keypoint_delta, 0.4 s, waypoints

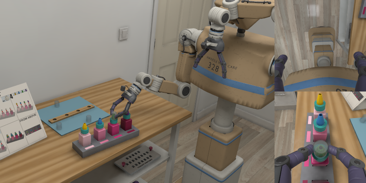R -58 825 1415, -59 68 -44, -60 0 80, 22, tips 0 -19 145, 0 20 146. L 353 504 1300, 0 100 0, -71 0 70, 126, tips 0 75 146, 0 -74 147. Base. Camera 973, 3 44 90, 100 -7 0

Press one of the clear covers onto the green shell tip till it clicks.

R500497500506501493495501507t500495500i500505500 L500500500 B500500500
